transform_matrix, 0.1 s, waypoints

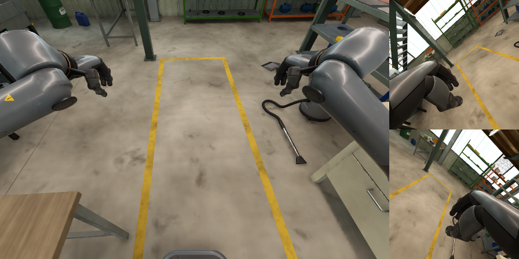R 562 -267 1151, 21 0 -98, 98 -1 21, 26, tips 17 26 124, 25 68 124, 6 69 124, -15 69 121. L 560 276 1149, 22 0 -98, -98 0 -22, 24, tips 17 -26 124, 25 -67 124, 6 -67 125, -14 -68 121. Base. Head 0 50. Camera 127 0 1464, 64 0 -77, 0 -100 0
right matrix: 0.006 0.978 0.207 0.562 1.000 -0.006 0.002 -0.267 0.003 0.207 -0.978 1.151; gripper: 0.026; thumb: 0.017 0.026 0.124; index: 0.025 0.068 0.124; middle: 0.006 0.069 0.124; ring: -0.015 0.069 0.121
left matrix: 0.002 -0.975 0.220 0.560 -1.000 -0.003 -0.002 0.276 0.003 -0.220 -0.975 1.149; gripper: 0.024; thumb: 0.017 -0.026 0.124; index: 0.025 -0.067 0.124; middle: 0.006 -0.067 0.125; ring: -0.014 -0.068 0.121
base: 0.000 0.000 0.000
head: 0.002 0.872

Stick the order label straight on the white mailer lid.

right matrix: 0.005 0.978 0.207 0.562 1.000 -0.006 0.002 -0.267 0.003 0.207 -0.978 1.151; thumb: 0.017 0.025 0.124
left matrix: -0.011 -0.976 0.217 0.560 -1.000 0.009 -0.009 0.276 0.007 -0.217 -0.976 1.150; gripper: 0.023; middle: 0.006 -0.067 0.124; ring: -0.015 -0.068 0.121
base: -0.027 0.000 0.000
head: 0.005 0.872
